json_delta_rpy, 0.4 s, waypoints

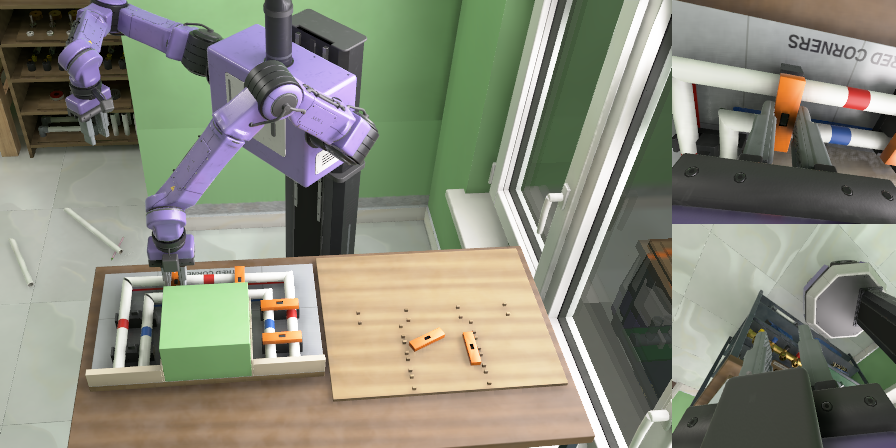R 384 -288 203, 0 -1 -100, -99 -11 0, 31. L 488 114 71, 0 0 -100, -75 67 0, 21. Base. Camera 1131 1102 1349, -56 -46 -69, -67 74 4

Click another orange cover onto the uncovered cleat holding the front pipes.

{"right": {"position": {"x": -0.2, "y": -0.6, "z": -0.9}}, "left": {"position": {"x": -0.1, "y": 0.9, "z": -4.2}, "rotation": {"roll": -0.2, "pitch": 0.1, "yaw": 0.8}, "grip": 0.35}}
